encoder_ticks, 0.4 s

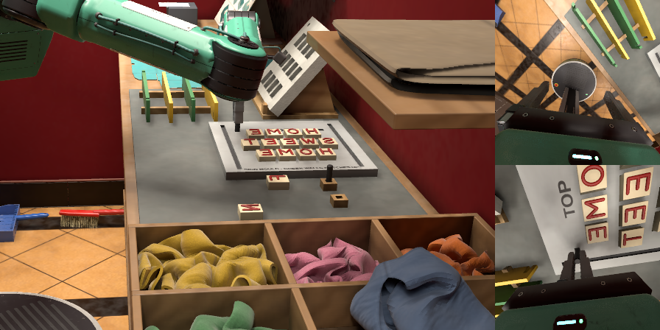R joints 65 55 -74 111 -105 91 83, 532 -280 62, 0 0 -100, -48 -88 0, 11. L joints 103 33 -79 132 110 -95 111, 359 83 284, 0 0 -100, 17 -99 0, 110. Torso joints 612. Base. Camera -551 -1677 636, 58 73 -37, 79 -61 4
2786,2675,1208,3313,850,3078,2988,11,3215,2418,1144,3548,3294,962,3309,110,612,0,0,2048

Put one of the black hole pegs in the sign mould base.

2785,2676,1209,3313,851,3078,2987,34,3215,2418,1144,3549,3294,963,3310,110,612,0,0,2048
